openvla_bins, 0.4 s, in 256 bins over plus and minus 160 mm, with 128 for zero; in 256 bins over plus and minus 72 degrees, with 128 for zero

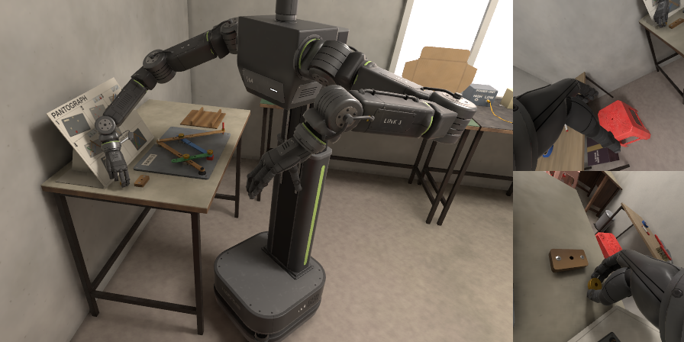R -474 39 1197, -6 85 52, 52 48 -71, 18, tips 13 23 104, 20 53 105, 5 54 105, -8 35 50, -18 34 45. L 38 35 687, -6 85 52, 98 -4 17, 81, tips 13 10 103, 18 -89 104, 3 -90 105, -11 -90 102, -24 -88 86. Base. Camera 699, 6 -85 -52

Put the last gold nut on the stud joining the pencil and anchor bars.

129 101 112 129 118 122 11 128 128 128 128 128 128 128 127 128 128 129 127 128 128 128 128 128 128 128 128 128 255 128 128 128 128 128 128 128 128 128 128 128 128 128 128 128 128 128 128
